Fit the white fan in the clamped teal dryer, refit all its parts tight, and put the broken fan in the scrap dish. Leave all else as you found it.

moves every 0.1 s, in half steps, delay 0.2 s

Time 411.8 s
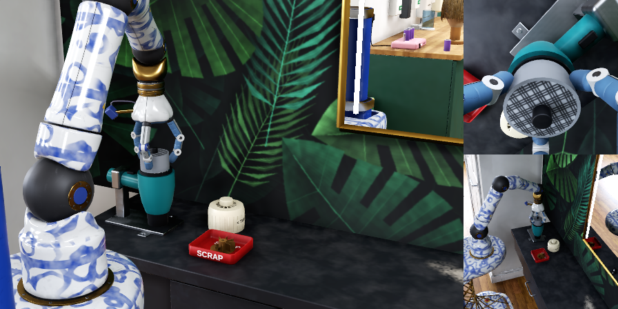C517 R451612615500600500520500598059t500463646i533519646m467519646e447515541

R500510500
hold
hold
R500504500
R503502500
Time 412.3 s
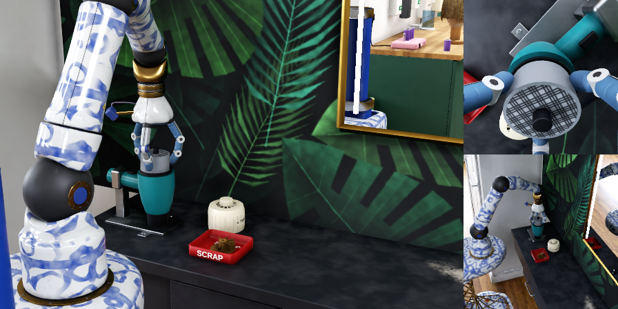C517 R451613615500600500520500598059t500464646i533519645m467519646e447515541

R503502500
hold
R503506500
R503508500
R503510500
R500512500
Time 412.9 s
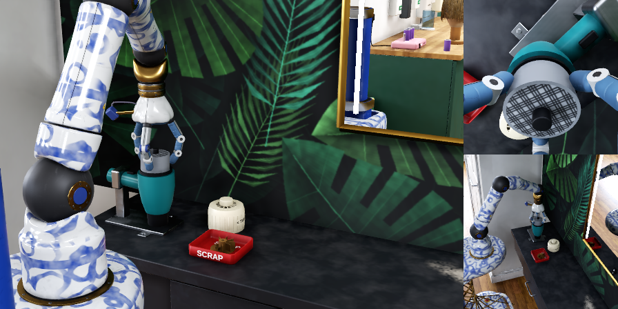C517 R452613615499600500520500598059t500464646i533519645m467519646e447515541

hold
R500510500i487493498m515493496
hold
hold
hold
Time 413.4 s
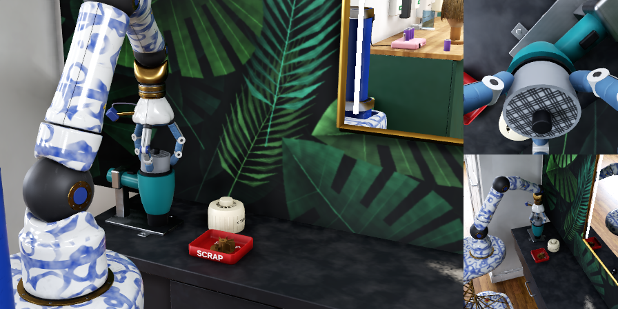C517 R452614615499600500520500598059t500464646i533519645m466519646e447515542

R500502500
R500498500500500497500
R500498500502500493500
R501498502504500486500
R500496500506500485500
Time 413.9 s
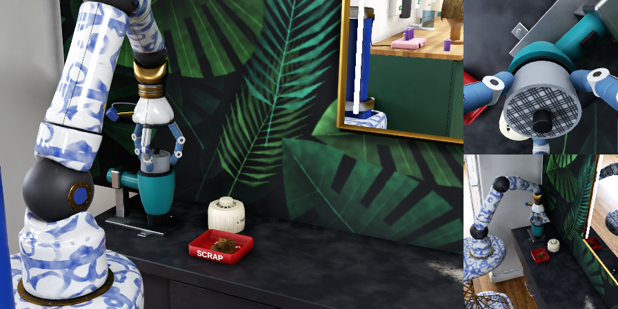C517 R452613615500600500520500598059t500464646i533519646m467520646e447515542

R500494500506500488500
R500496500502500493500
R500498500
R500500500
Rt500510497i485493496m515491495
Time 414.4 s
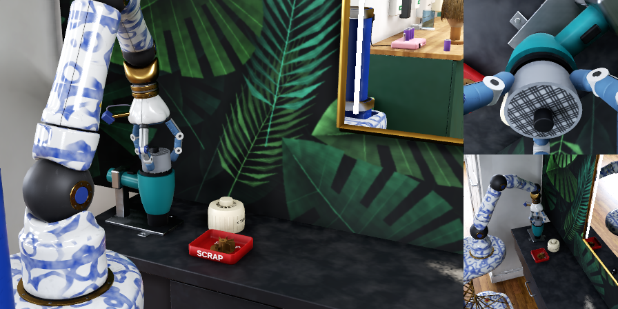C517 R452613615509600504520494598059t500464646i534519646m467520646e444514540

hold
R499500498498500504500
R499498498498500507500
R499500498
R499504498498500501500
R500506500
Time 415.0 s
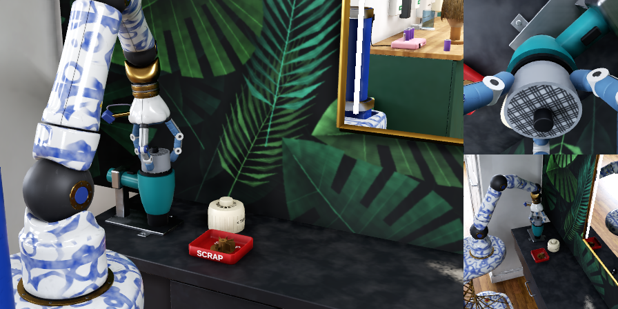C517 R452612615507600503520496598059t500464646i534519646m467520646e444514540

R501506502
R500506500
R499506498
R500504500
R500502500
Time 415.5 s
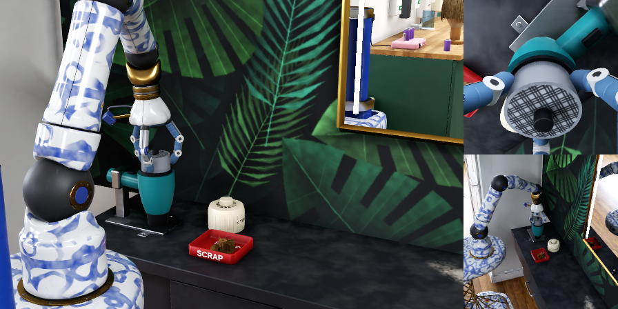C517 R452614615507600502520497598059t500464646i534519646m467520646e445514541

hold
hold
R500502500
Rt500507498i488495497m511494497
Rt500502499i496498499m504498499
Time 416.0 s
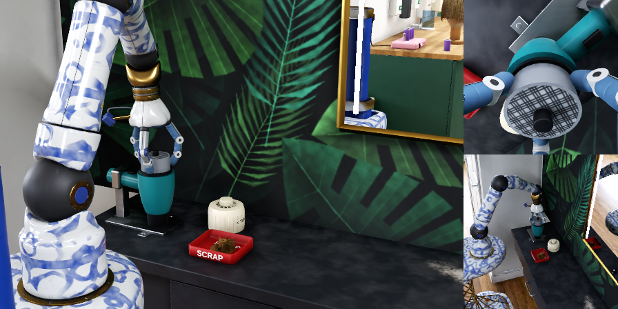C517 R452614615506600502520497598059t500464646i534519646m467520646e445514541

Rt500499500i501500500m500501500
Rt500499500i501501500m499501500
Rt500498500i502501500m499501500
Rt500498500i502501500m498501500
Rt500493500i505503500m495503500
Rm495502500
Ri503502500m497501500
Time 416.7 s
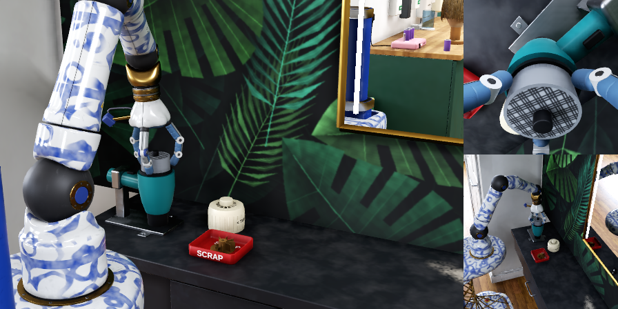C517 R452615615507600502520497598064t500461646i536521646m465521646e445515541

hold
hold
hold
R501496502500484500500
R501490502500468500500
R501482502500460500500
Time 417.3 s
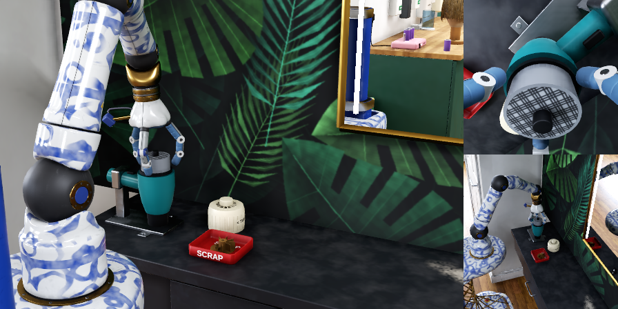C517 R452615615507600502519497598074t500455646i539523646m461523646e445515541

R502478499500460500500
R500474500500462500500
R502470499500462500500t500496500i502501500m498501500
R504464499498462501500t500491500i507504500m493504500
R514458499497464500500t500488500i510506500m490506500
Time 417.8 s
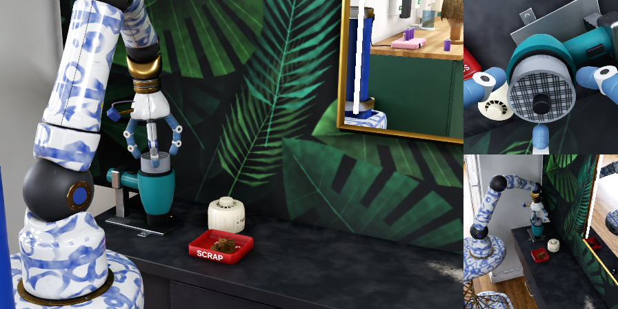C517 R452609615505600505483496599074t500455646i539523646m461523646e445513538

R534454501497466500500
R554454500497466503500i505503500
R578464501497466503500m498501500
R594482501497466500500
R599508502497466500500
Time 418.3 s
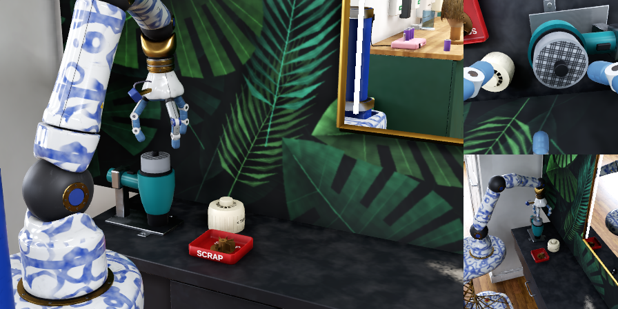C517 R461598615502600504452497587097t500443646i549528646m451528646e447513535

R597534501497464500500e562528516
R585560500497464500500
R570576500497466500500
R548586502499466498500
R533588502499464498500
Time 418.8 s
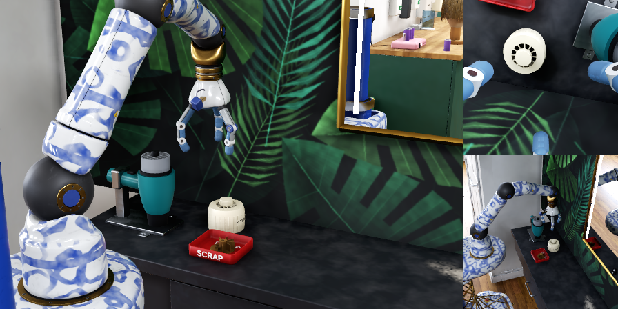C517 R485606616500600502426498567097t500443646i549529646m451528646e461519538

R518580500499464498500
R508568501499466498500
R503548500499466498500
R502534499497468500500
R500518500499480498500
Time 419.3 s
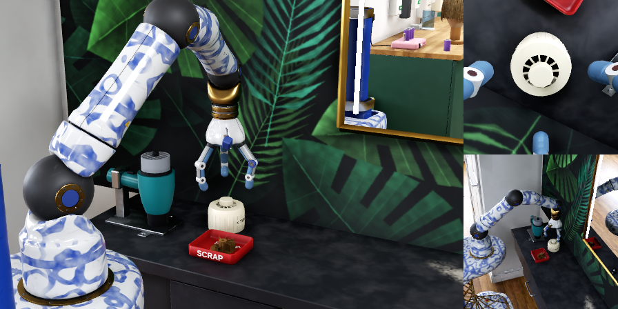C517 R492626616500600501408499540097t500443646i549529646m451528646e472528544

hold
hold
hold
R499516498
R499534498
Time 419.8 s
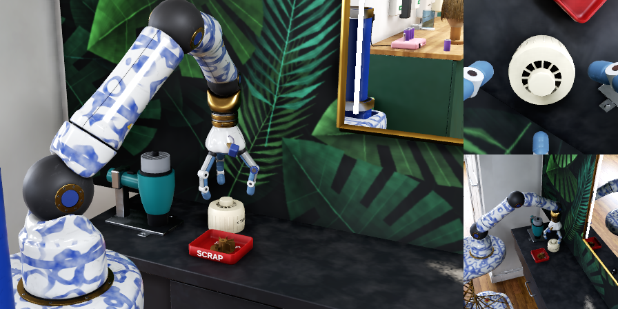C517 R492630616500600500404500528097t500443646i549529646m451528646e474530545

R500540500
R500538500
R500534500
R499532498
R500530500
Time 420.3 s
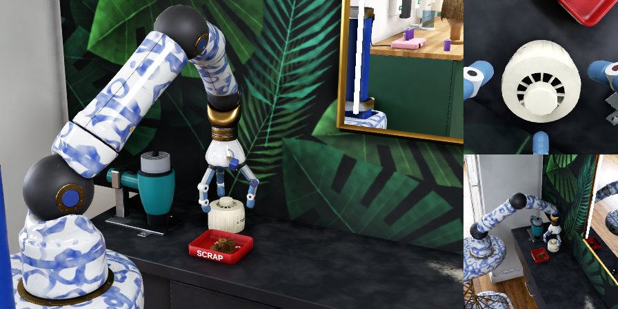C517 R491638616500600500404500528097t500443646i549529646m451528646e476533548

R500526500t500504500i497498500m503498500
R500522500t500506500i495497500m505497500
R499518498
Ri495497500m505497500
Rt500504500i495497500m505497500
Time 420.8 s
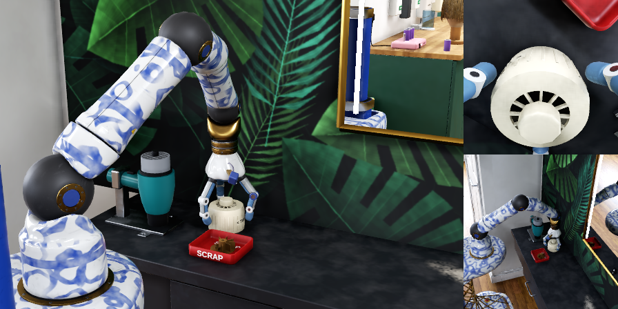C517 R491646616500600500404500528090t500447646i546527646m454527646e477536550

Rt500504500
Rt500505500i496497500m504497500
Rt500501500i499499500m501499500
Rt500507500i491495499m509495499
Rt500513499i483490497m517490497
Rt500518497i477487494m523487494
Ri478487495
R500496500
R500488500500496500500t500517497m521488495
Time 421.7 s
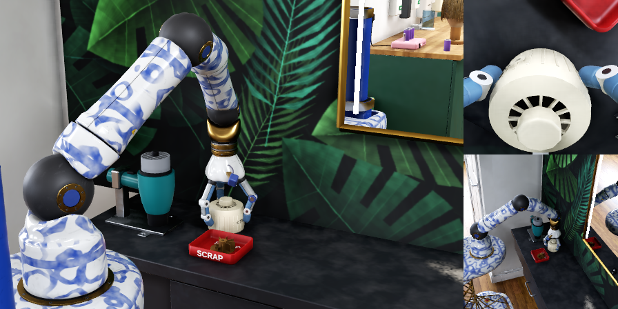C517 R491646616500600500404500528078t500452646i541524646m460523646e477536550

R500476500500484500500
R500464500498470501500
R499448498498462501500
R494432499500460500500
R487418500500462500500
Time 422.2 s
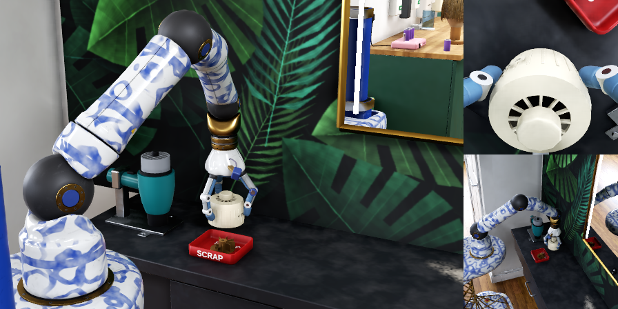C517 R491641616500600500401500517077t500452646i541524646m460523646e477535548

R482408500498462501500
R473402499498462501500
R463402499500462500500e477470472
R450408499500462500500
R443416500498462501500
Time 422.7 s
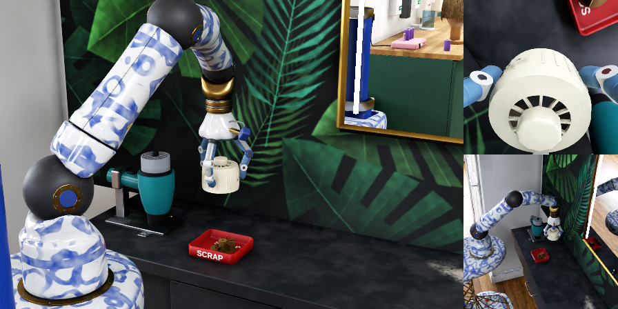C517 R488619616500600500402500481077t500452646i541524646m460523646e473527541

R432426502497462500500
R422436502498462501500
R415452500498462501500
R415470500498462501500
R423490501500462500500
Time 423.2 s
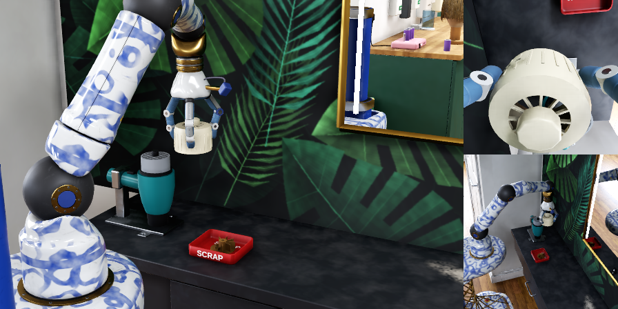C517 R471597616500600500415500447077t500452646i541524646m460523646e464519536

R440504500500462500500
R460512499498462501500
R476518499498464501500
R490512500500478503500
R497504500501492502500
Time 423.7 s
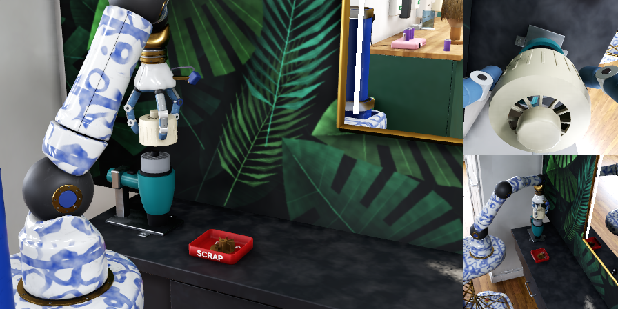C517 R453595615501600500439500421077t500452646i541524646m460523646e460517535

hold
hold
R503512503
R503524503
R501530502
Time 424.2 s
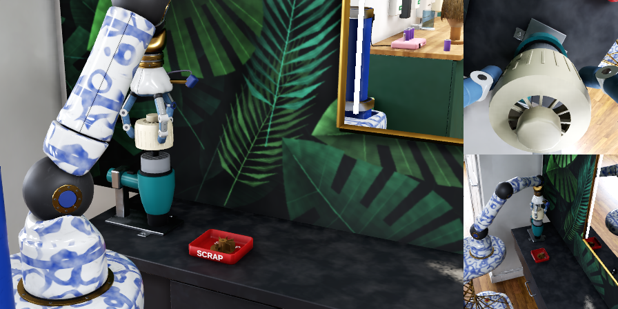C517 R451597615500600500448500415077t500452646i541524646m460523646e461517536

R500532500
R502534499
R503532500
R500528500
R500524500
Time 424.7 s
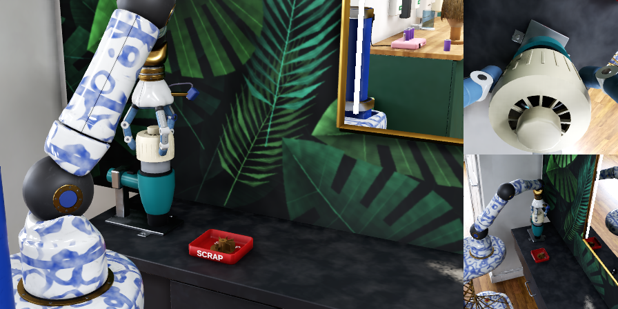C517 R452605616500600500448500415077t500452646i541524646m460523646e463519538

R500518500
R500512500i479486495
R500508500
R500506500
R500506500
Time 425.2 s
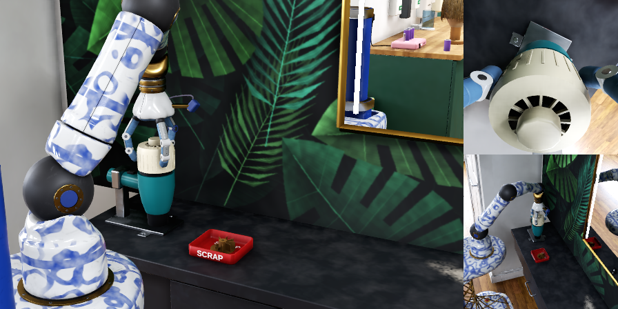C517 R452610616500600500447500415077t500452646i541524646m460523646e464521540

hold
hold
R503502500498526501500
R503502500498556501500
R503502500500582500500
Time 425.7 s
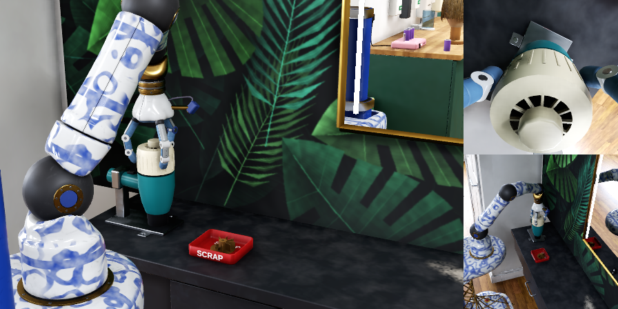C517 R452611615500600501447501415077t500453646i541524646m460524646e464521540

R503502500500600500500
R503502500501608502500
R503502500501608502500
R504502499500608503500
R504502499500608503500e485496504
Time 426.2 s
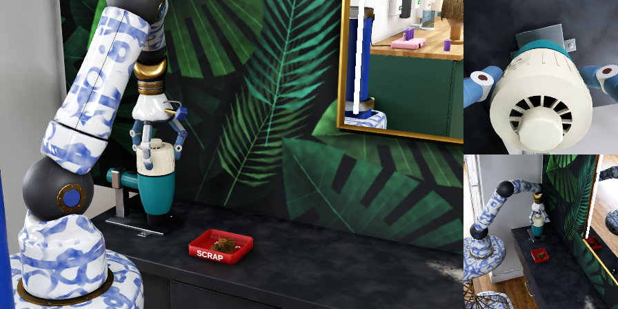C517 R452611616501600500407501464077t500453646i541524646m460524646e457518540

R503502497501608502500
R503502497501608502500
R502502499501608502500
R502502499503608500500
R502502499503608500500
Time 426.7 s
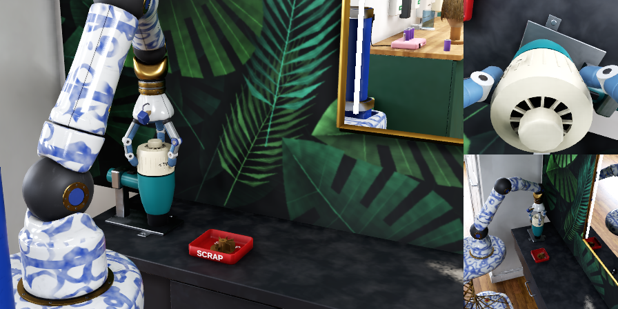C517 R452612615500600500425501566077t500453646i541524646m460524646e451516541

R503502497504608502500
R502502499504608502500
R500502497503608500500
R502502499503608500500
R502502499503608500500
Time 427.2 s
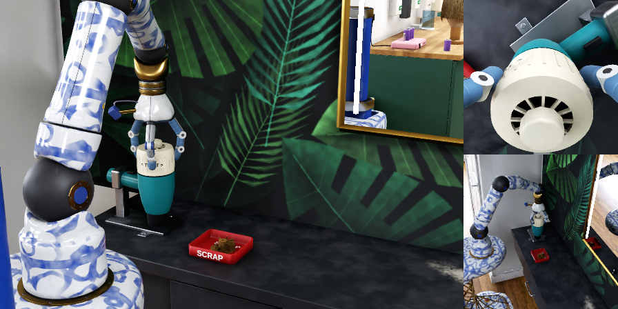C517 R452612615500600500514501599077t500453646i541524646m461524646e446515542

R500502497503608500500
R500502500502608499500
R500502500502608499500i477487494m519486495
R500502500503608497500
R500502500503608497500
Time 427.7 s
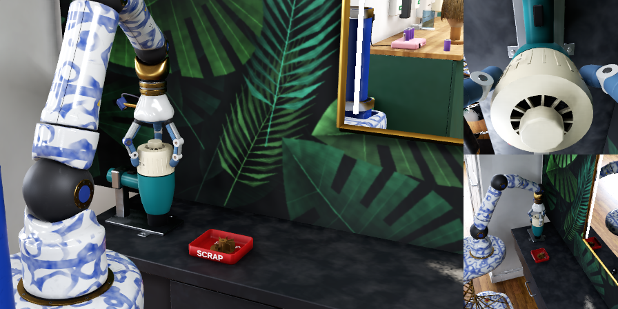C517 R452612615499600499586501551077t500453646i542524646m461524646e442514542

R500502500502610499500
R500502500502608499500e491500502
R500502500502608499500
R501502502502608499500
R501502502499606498500
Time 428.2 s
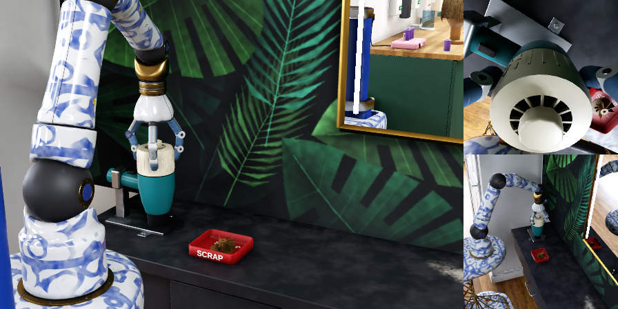C517 R452612615499600500585501447077t500453646i541524646m460523646e438514543

R501502502499592498500
R501502502499572498500t500512498i483490497m516491497
R503502500499544498500t500504500i494496500m506497500
R503502500499522498500t500499500i501500500m499500500
Rt500499500i501500500m499500500
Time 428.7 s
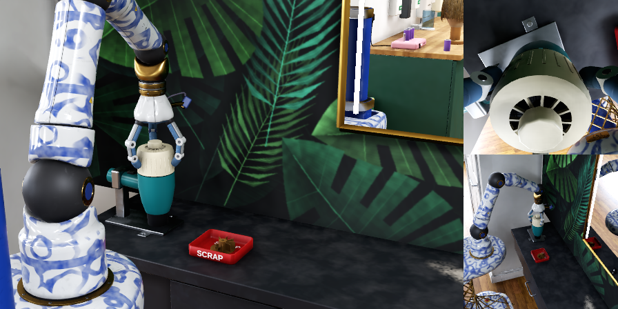C517 R452612615499600500514500401077t500453646i541524646m460523646e435514544

Rt500498500i502501500m499501500
Rt500498500i502501500m499501500
R500500500t500497500i504502500m498502500
Rt500497500i503501500
Rt500498500i502501500
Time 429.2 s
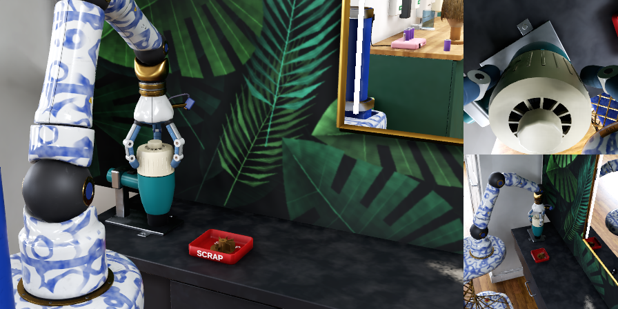C517 R452613615500600500505500400083t500450646i542526647m457525647e435514544

R500500500500496500500m498501500
R500498500500474500500m499500500
R500498500500446500500m499500500
R500500500500420500500
R500500500500404500500
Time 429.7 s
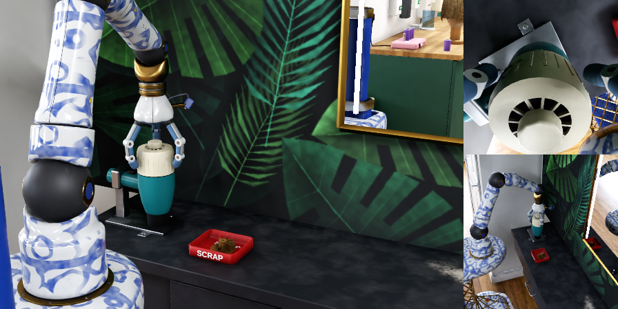C517 R452613615500600500513500401088t500447646i545527647m455526647e435514544

R500500500500396500500
R500498500499396498500t500500501
R500498500499396498500
R500500500499394498500
R499500498500394500500
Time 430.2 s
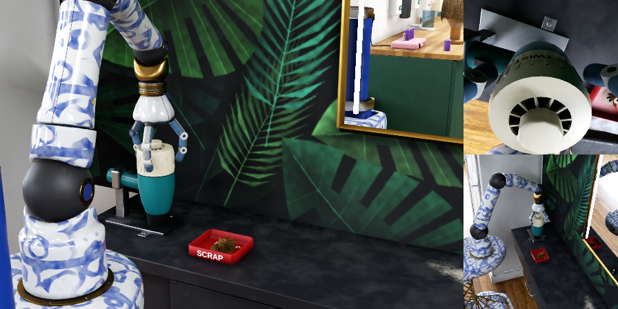C517 R452612615500600500584500445088t500447646i545527647m455526647e438514543

R499500498498396501500e520502496
R500498500497396500500
R501498502499396498500
R498500501500396500500
R499500498498396501500
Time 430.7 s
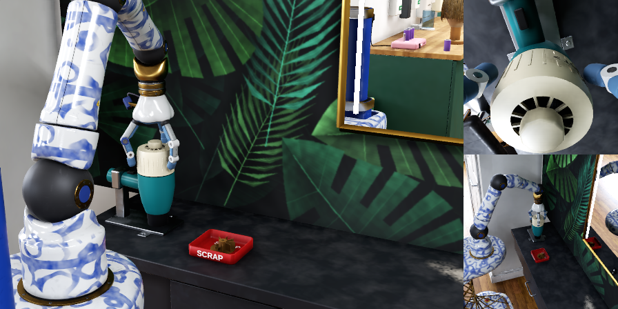C517 R452612615500600500592500539088t500447647i545527647m455526647e442514542

R502500499497394500500
R500500500499394498500
R500500500499396498500
R500498500499396498500e523504497
R500498500499396498500
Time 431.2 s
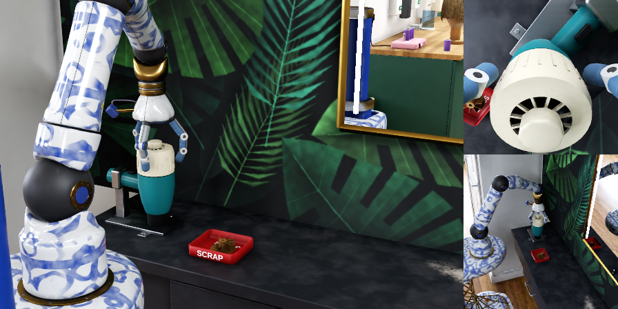C517 R452612615500600500519500598088t500447647i545527647m455526647e446515542

R500500500498398501500
R500500500498404501500
R500500500499416498500t500502500i498498500m503499500
R500500500499442498500t500504500i496497500m504498500
R500500500500468500500t500504500m504498500
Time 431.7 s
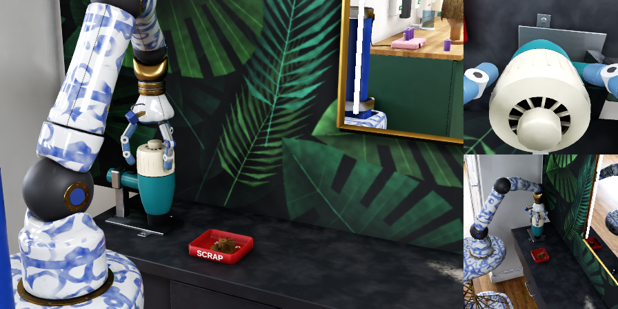C517 R452612615500600500432500573088t500447647i545527647m455526647e451516541

Rt500505500i496497500m504497500
R499498498500498500500t500505500i496497500m501500500
Rt500508499i490494499m510494499
R500500500t500516497i479488495m522488495
R500500500500504500500t500524495i471483491m531482491
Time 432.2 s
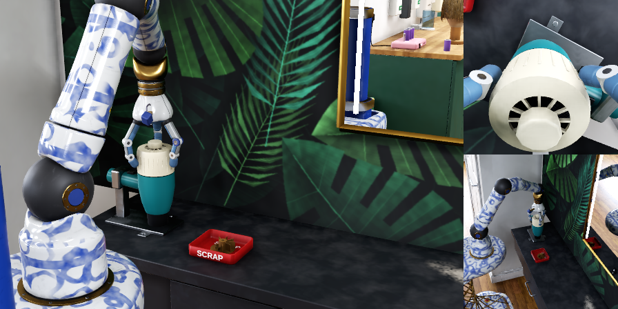C517 R452612615500600500413500550081t500451647i542524647m457524647e452516541

R500498500500526500500t500523495m530483491
R500498500500554500500
R500498500501582502500
R500498500503600500500
R500498500503606500500
R500500500501608502500
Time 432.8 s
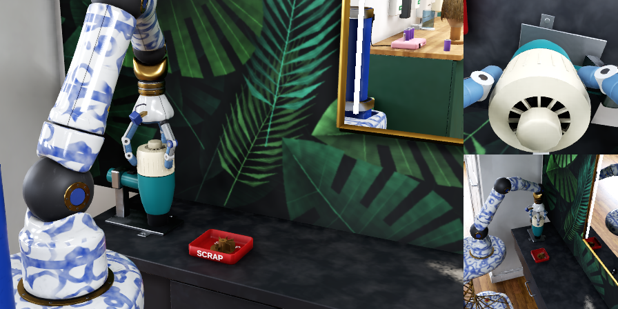C517 R452612615500600500437500578077t500453647i540523646m459524646e450516541

R500500500501610502500
R499498498503610500500
R499498498503610500500
R500500500501608502500
R500498500503608500500
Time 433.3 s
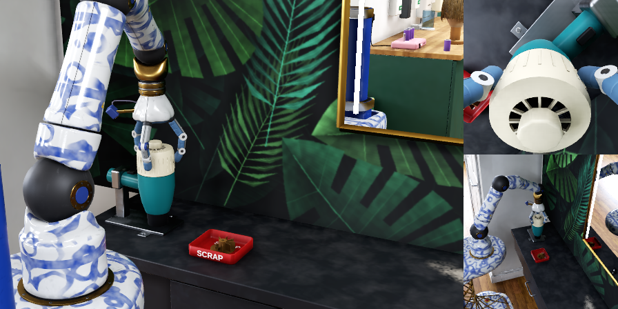C517 R452612615500600500532500595077t500453647i540523646m459524646e445515542

R499498498503608500500
R499500498503608500500i471484491m528481491
R500498500502608499500
R500498500502608499500
R500500497503608500500
